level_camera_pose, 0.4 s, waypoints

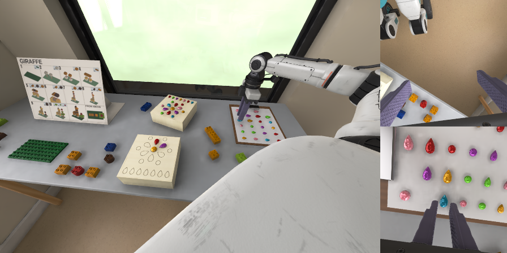R 259 429 495, 0 100 0, -11 0 -99, 23. L -397 170 -38, 0 100 0, -80 0 -61, 128. Base. Head -37 46. Camera 469, 0 72 70, 100 0 0
R565607374500600500489500401023 L401543241500600500420500439128 B500500500 E500500

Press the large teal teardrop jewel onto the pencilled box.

R565612374 E501500
